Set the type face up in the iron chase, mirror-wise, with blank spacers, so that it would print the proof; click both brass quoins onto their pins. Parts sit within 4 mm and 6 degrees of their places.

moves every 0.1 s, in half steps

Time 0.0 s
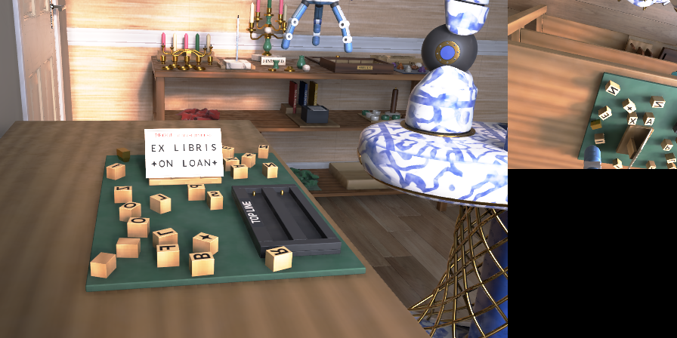C519 R538528576500600500490500400142t500418647i571541647m429541647e608441541

hold
B502504505
B506516519
B512531538
B516544554
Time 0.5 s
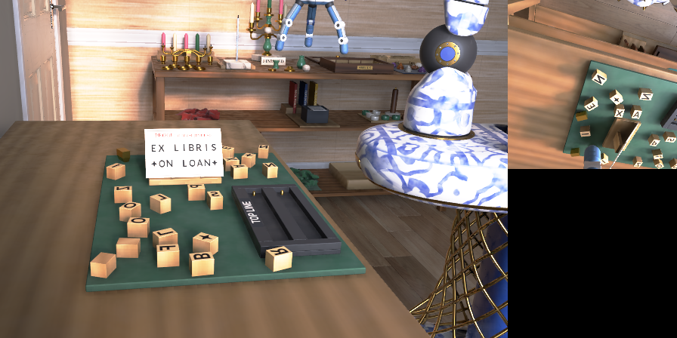C519 R532528562500600500497500400142t500418647i571541647m429541647e605441535

B519552563
B519554565
B518550560
B514539548
B509526532
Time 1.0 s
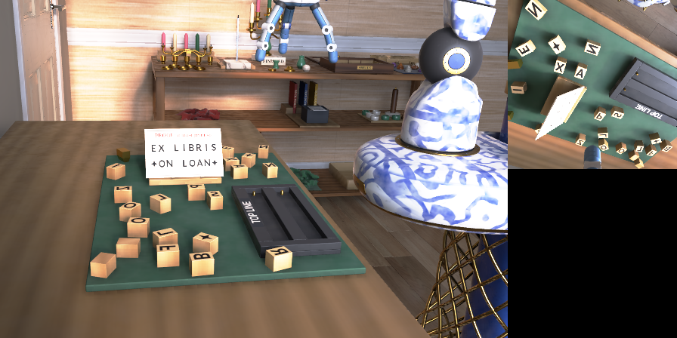C519 R520528519500600500518500402142t500418647i571541647m429541647e597441507

B504511514
hold
hold
hold
hold
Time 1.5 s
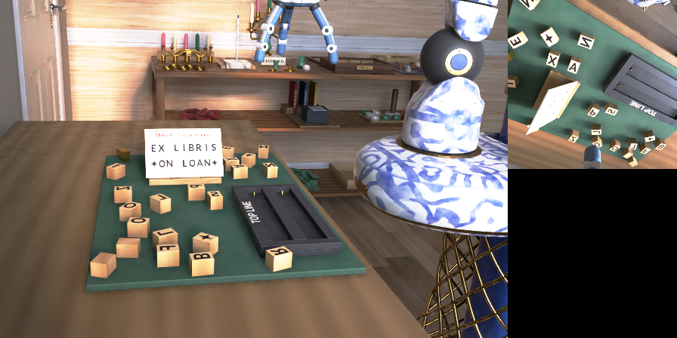C519 R519528517500600500519500402142t500418647i571541647m429541647e596441504

hold
hold
R498500496500502500500
R493498478500510500500t500506500i495497500m505497500
R483496456500520500500t500512500i490494500m510494500
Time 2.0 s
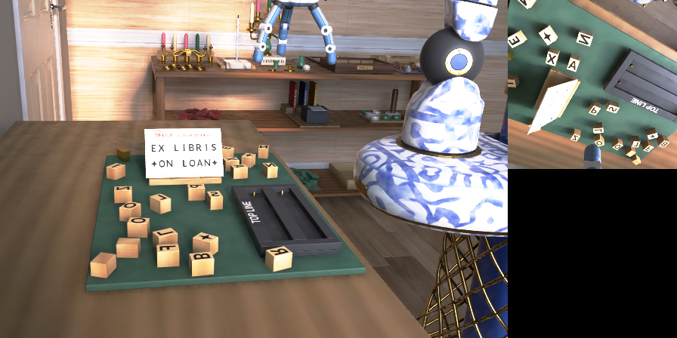C519 R518528514500600500514500401140t500422647i567539647m433539647e596441504

R472498428500534500500t500511500i490494500m510494500
R465502409500546500500t500509499i491495499m509495499
R458508393500558500500t500506500i497498500m503498500
R456512386499564502500t500505500i496498500m504498500
R456516380497568500500t500499501i492496501m508496501
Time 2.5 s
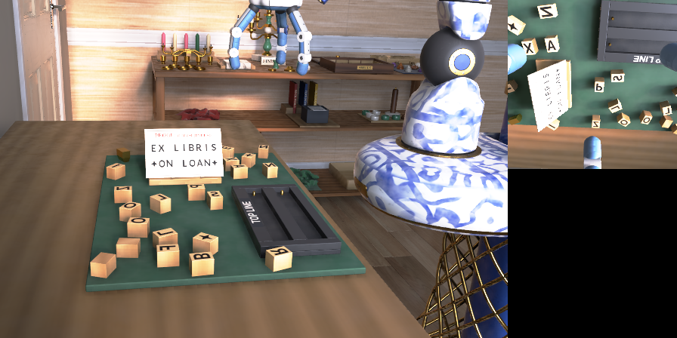C519 R508530489500600501467501405114t500435647i556533647m444533647e586441502

R456516380497568500500t500517502i469482498m531482498
R453520380499568502500t500501500i500500499m500500499
R454524384499564502500t500511499i493496499m507496499
R461524395499556502500t500494498i515508499m485508499
R465524409499548502500t500495499
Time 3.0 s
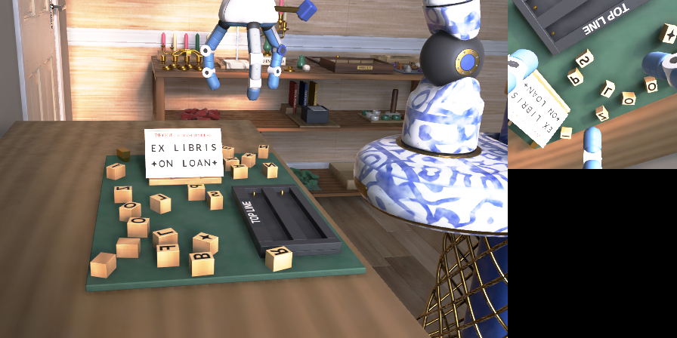C519 R497535460501600501422502437097t500441647i548528647m452528647e566446496

R474520432497532500500
R481516457496520502500
R490508481i501501500m499501500
hold
R500500500500500500500
hold
